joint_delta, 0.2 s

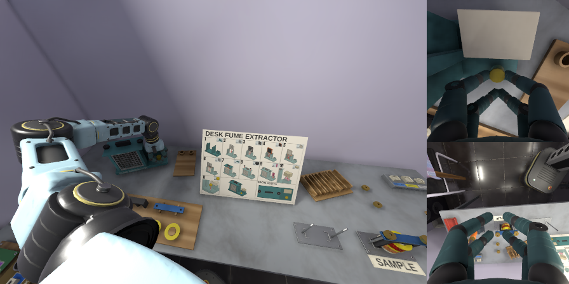R joints -11 124 4 85 -56 85 64, 432 -497 323, 0 0 -100, -41 91 0, 15, tips 19 -16 131, 19 16 131, -19 16 131, -19 -15 131. L joints 41 92 -66 86 92 -66 138, 357 577 53, -2 2 -100, 81 -58 -3, 19, tips 19 16 130, 19 -19 131, -19 -4 131, -19 6 131. Torso joints 738. Base. Head 36 42. Camera 120 50 625, 60 44 -67, 59 -81 0

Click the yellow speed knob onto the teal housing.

R499500500500500500500501t500500500i500501500m500500500r500499500 L496493497494498507500485t500481492i500533482m500532476r500468477 B500500500
